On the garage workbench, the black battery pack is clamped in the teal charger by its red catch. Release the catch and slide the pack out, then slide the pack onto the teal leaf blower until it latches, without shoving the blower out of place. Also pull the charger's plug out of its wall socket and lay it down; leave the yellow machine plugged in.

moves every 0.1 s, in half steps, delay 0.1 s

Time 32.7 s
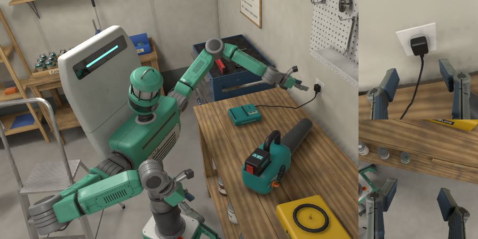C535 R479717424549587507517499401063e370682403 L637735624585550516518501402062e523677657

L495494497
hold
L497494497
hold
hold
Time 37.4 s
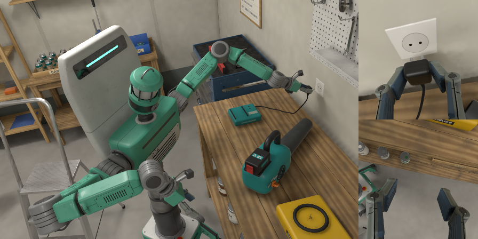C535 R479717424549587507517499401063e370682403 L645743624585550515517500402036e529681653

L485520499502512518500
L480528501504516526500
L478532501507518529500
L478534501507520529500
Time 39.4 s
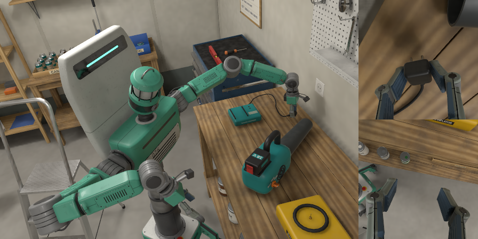C535 R480717424549587507517499401063e370682403 L627782625507600496450500413036e543702644

L496514501500500500500
L496508501
L496504501
L496500501
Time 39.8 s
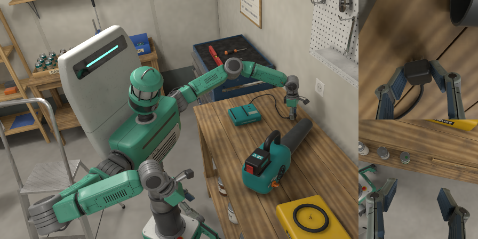C535 R479717424549587507517499401063e370682403 L627786625507600496450500413036e544704643

hold
hold
L496498501500500500522
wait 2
L498498500500500498500
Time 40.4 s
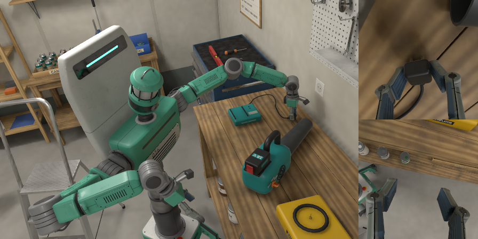C535 R479717424549587507517499401063e370682403 L627786625507600496450500413038e544704643

hold
hold
L496492499
L496484499
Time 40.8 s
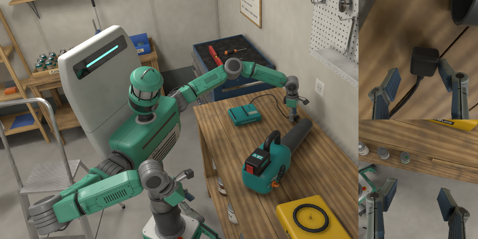C535 R479717424549587507517499401063e370682403 L627786625507600496450500413058e544704643

L496472499
L496452499
L493432498
L481422496
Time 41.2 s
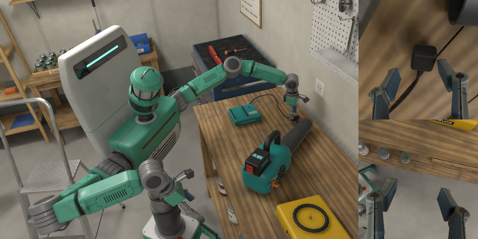C535 R480717424549587507517499401063e370682403 L627781625508600496450500413058e543702644

L468418495
L457422494e469454524
L453428493
L461446493
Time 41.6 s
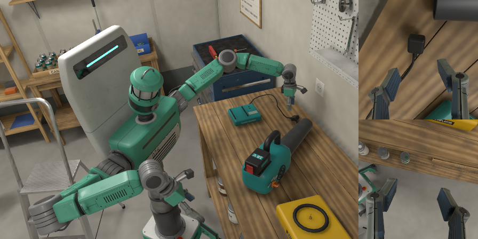C535 R479717424549587507517499401063e370682403 L621765624508600495450500413058e537693650

L474466494
L485484497
hold
hold
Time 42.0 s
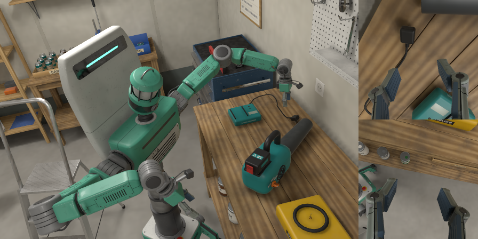C535 R479717424549587507517499401063e370682403 L616758623508600496450500413058e532688654

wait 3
L498496500
L500498500
hold
L498496499
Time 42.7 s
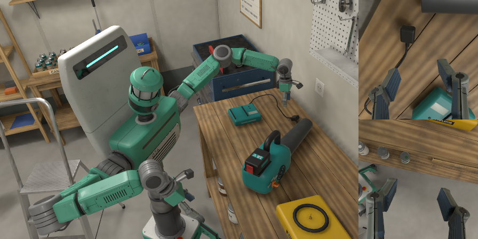C535 R479717424549587507517499401063e370682403 L616758623507600496450500413058e532689653

hold
hold
hold
hold
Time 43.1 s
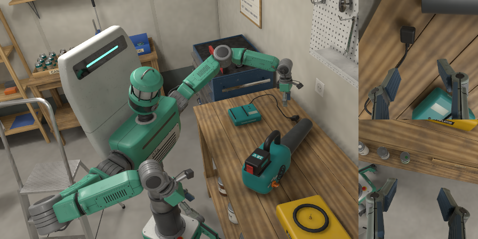C535 R479717424549587507517499401063e370682403 L616758623507600496450500413058e532688653

hold
hold
hold
hold
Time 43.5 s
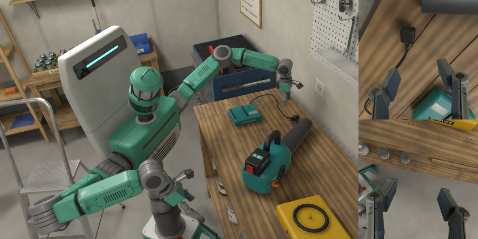C535 R479717424549587507517499401063e370682403 L616758623507600496450500413058e532688653

done
